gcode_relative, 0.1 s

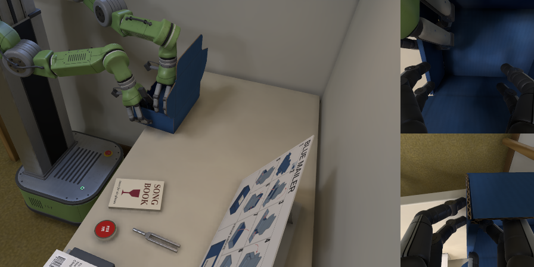R 509 -115 30, 38 4 -92, 6 100 7, 6, tips 18 -7 142, 18 15 142, -18 14 143, -18 -8 144. L 573 -49 89, 5 0 -100, 10 100 0, 111, tips 18 61 146, 18 -66 144, -18 -64 146, -18 60 146. Base. Camera 922 -951 802, -18 72 -67, 95 30 6

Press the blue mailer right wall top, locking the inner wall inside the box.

T1 G91 G1 X0.0 Y0.0 Z0.0 A0.0 B0.0 C0.0 S0.0
T2 G91 G1 X0.0 Y0.0 Z0.0 A0.0 B0.0 C0.0 S95.7
T2 M100 (index) 0.0 1.9 0.1
